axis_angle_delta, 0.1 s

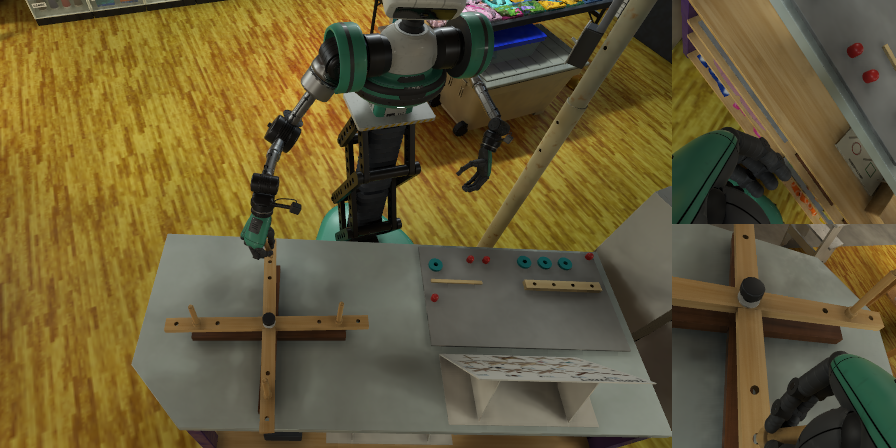R 398 -517 999, -7 24 -97, 69 -69 -22, 5, tips 14 33 125, 23 50 123, 7 57 125, -10 43 56, -22 42 51. L 238 218 946, 12 -90 -41, -59 -40 70, 52, tips 15 -13 124, 21 -80 125, 4 -81 125, -12 -80 121, -27 -83 110. Base. Camera 1087 -604 2077, -55 23 -80, 28 96 8

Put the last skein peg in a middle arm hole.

right position: 0.0 0.0 0.0; gripper: 0.0; thumb: 0.0 0.9 -0.3; index: 0.0 0.0 0.0; middle: -0.2 -1.0 -0.5; ring: 0.0 0.0 0.0; little: 0.0 0.0 0.0
left position: 0.0 0.0 0.0; thumb: 0.0 0.1 0.0; index: 0.0 0.0 0.0; middle: 0.0 -0.1 0.0; ring: 0.0 0.0 0.0; little: 0.0 0.1 0.0
base: 0.0 0.0 0.0
